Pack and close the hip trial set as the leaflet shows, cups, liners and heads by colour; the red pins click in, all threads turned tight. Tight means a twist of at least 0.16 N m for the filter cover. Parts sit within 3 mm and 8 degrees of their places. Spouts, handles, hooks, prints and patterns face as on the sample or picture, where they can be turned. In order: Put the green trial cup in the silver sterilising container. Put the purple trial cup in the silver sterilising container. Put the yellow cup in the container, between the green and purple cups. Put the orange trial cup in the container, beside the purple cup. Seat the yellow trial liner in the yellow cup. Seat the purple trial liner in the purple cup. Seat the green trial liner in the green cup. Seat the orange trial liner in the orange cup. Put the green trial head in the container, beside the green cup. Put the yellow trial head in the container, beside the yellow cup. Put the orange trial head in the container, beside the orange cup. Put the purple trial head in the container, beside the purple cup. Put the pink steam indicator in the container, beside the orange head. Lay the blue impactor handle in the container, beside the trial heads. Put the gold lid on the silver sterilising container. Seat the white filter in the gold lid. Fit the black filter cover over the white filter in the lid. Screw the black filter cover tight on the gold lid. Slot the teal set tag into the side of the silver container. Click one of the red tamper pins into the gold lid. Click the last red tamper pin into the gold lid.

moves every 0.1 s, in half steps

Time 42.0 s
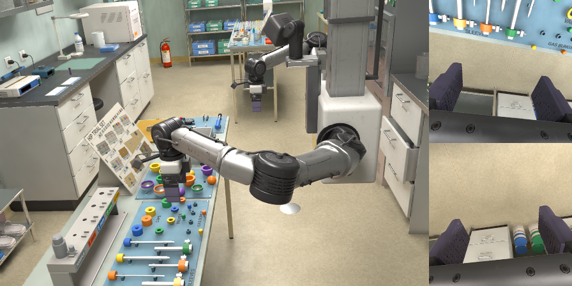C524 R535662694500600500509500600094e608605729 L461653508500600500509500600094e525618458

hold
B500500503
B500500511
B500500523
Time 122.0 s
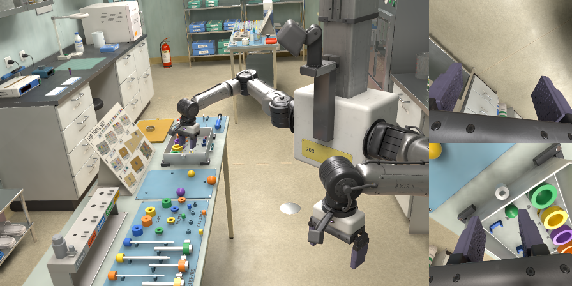C524 R454693672489599506414487548046e526637713 L555653432500600500437500577094e635618442

R511508412493538489500
R513516413492538491500e445512476
R512524418492536494500e449516477
R509532428494530495500
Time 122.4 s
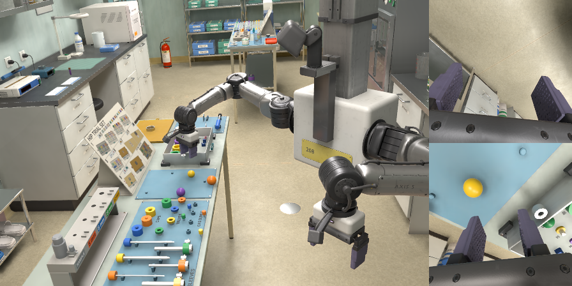C524 R456696652497600503432495573046e515639708 L555653432500600500437500577094e635618442

R506536444494524495500
R506536461495518496500
R504526475497510498500
R502516488498504499500
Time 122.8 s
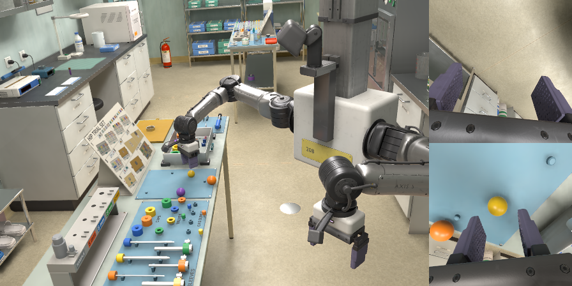C524 R458703643500600501442500582046e508640705 L555653432500600500437500577094e635618442

hold
hold
hold
hold
hold
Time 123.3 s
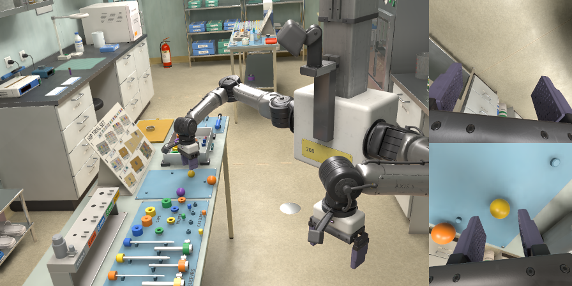C524 R457704642500600500442500582046e507640705 L555653432500600500437500577094e635618442

R500506500500508500500
R500514500500518500500
R500524497500524500500
R500532497500524500500
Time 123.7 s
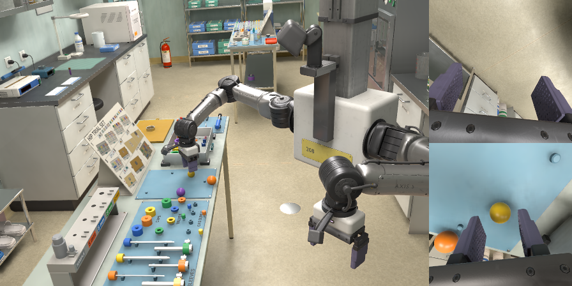C524 R457707642500600500453500588046e507640704 L555653432500600500437500577094e635618442

R500536500500516500500
R500534500
R500528500500502500500
R500518500
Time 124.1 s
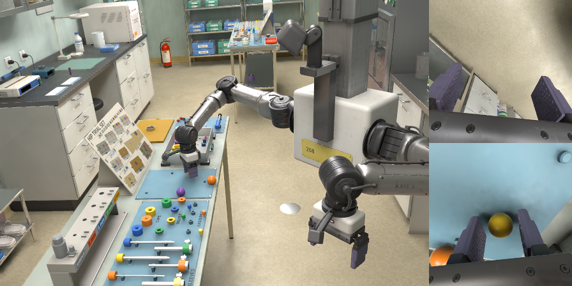C524 R457713642500600500458500591046e505641703 L555653432500600500437500577094e635618442

R500508500
hold
hold
R500500500500500500475
hold
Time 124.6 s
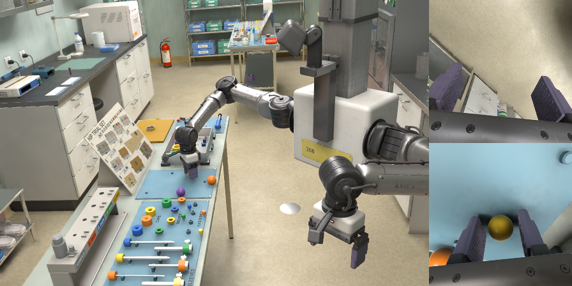C524 R457714642500600500458500591046e505641703 L555653432500600500437500577094e635618442

R500502500
hold
hold
hold
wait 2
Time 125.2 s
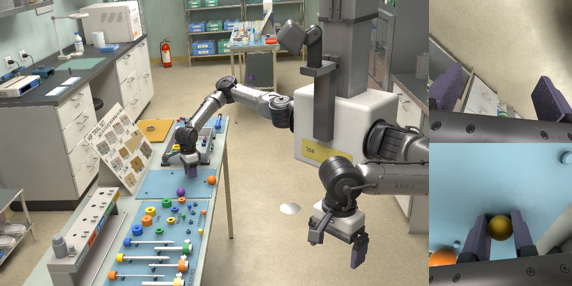C524 R457714642500600500458500591030e505641703 L555653432500600500437500577094e635618442

R499482502
R501462506
R499440520500502500500
R497430539500506500500e541498525
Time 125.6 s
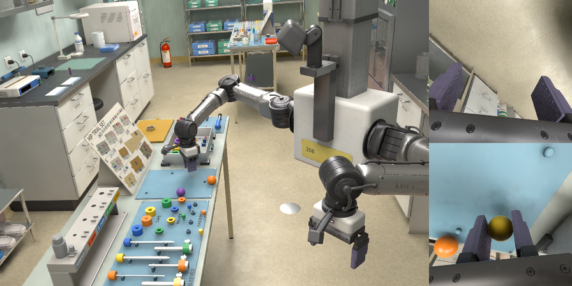C524 R457706644500600500459500591030e507640705 L555653432500600500437500577094e635618442

R495434565500510500500
R494448585500510500500
R494466600500512500500
R493480605500514500500
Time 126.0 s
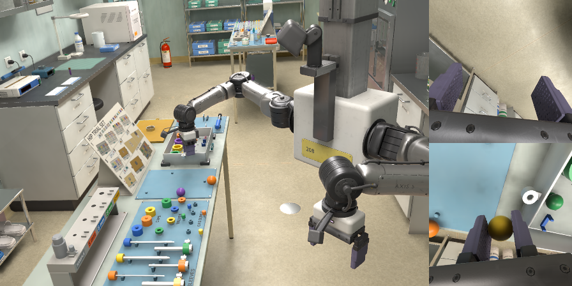C524 R456696662500600500466500594030e519638711 L555653432500600500437500577094e635618442

R492492606500514500500e555496521
R492500606500514500500e546502516
R492506606502514501500e537500511
R493512602502514501500e531500509
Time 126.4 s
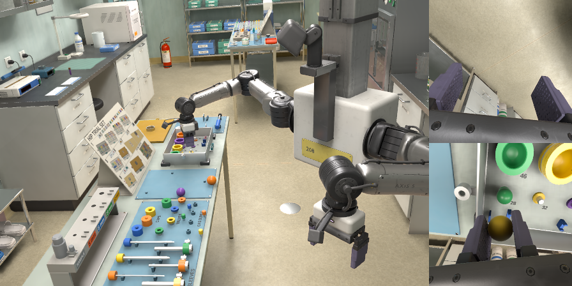C524 R455696684500600500476500597030e529638714 L555653432500600500437500577094e635618442

R495520593503512500500
R495526577500510500500
R496536553500508500500
R499540530
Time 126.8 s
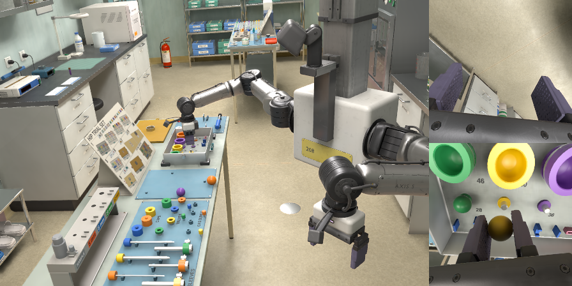C524 R454702698500600499483501598030e532638715 L555653432500600500437500577094e635618442

R500534510
R499522502
R498510499
hold
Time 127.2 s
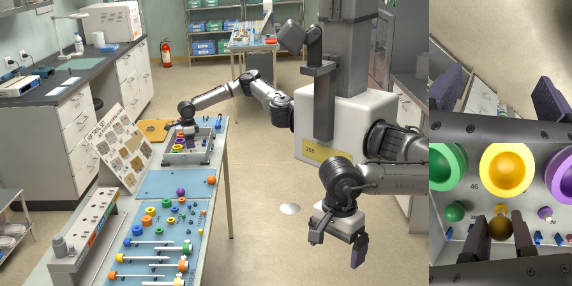C524 R454706699500600500483500598030e532639715 L555653432500600500437500577094e635618442

hold
R502508501
R502518501
R500522500
R500522500
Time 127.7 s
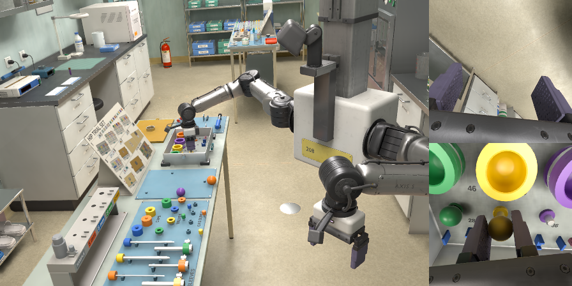C524 R454709699500600500483500598030e531639714 L555653432500600500437500577094e635618442

R500518500
R500516500
hold
hold
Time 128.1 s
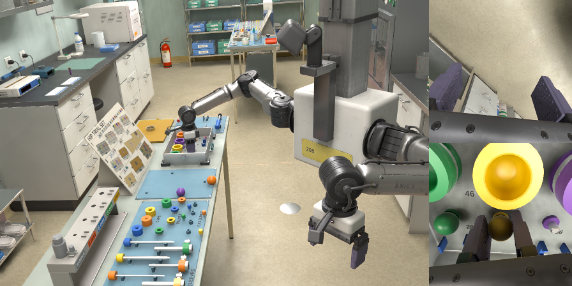C524 R454712699500600500483500598030e530639714 L555653432500600500437500577094e635618442

hold
R500500500500500500510
R500500500500500500508
hold
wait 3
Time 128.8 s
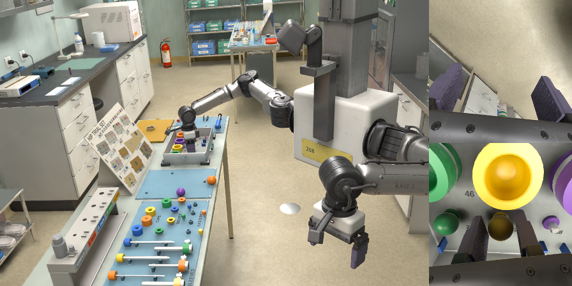C524 R454712699500600500483500598038e530639714 L555653432500600500437500577094e635618442

R500490500
R500472500e510504503
R506452489500502500516
R512436469500504500500
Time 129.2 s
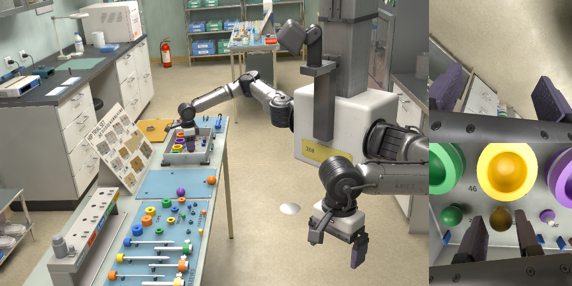C524 R454707698500600500483500599038e532640715 L555653432500600500437500577094e635618442

R520440442500506500500
R529460416500508500500
R534480399500510500500e500498500
R538490395500510500500e490504497
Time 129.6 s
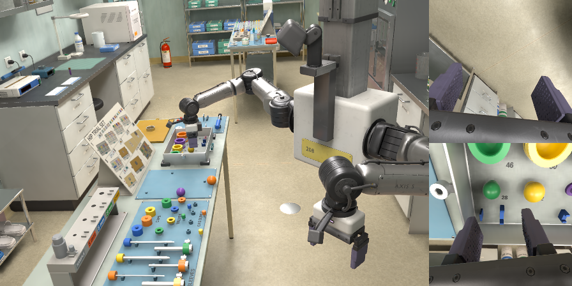C524 R459698686500600500488500599054e534637715 L555653432500600500437500577094e635618442

R538496392498510499500e481502495
R536500393498510499500e469500491
R538500392498510499500e463504489
R539500393500510500500e454506487
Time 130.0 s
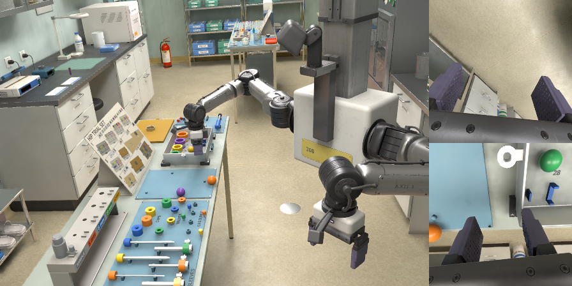C524 R467697661500600500496500600054e529637714 L555653432500600500437500577094e635619442

R538504395500510500500e447506483
R535504392498510499500e435506476
R535512398498510499500e430514470
R534510407498510499500
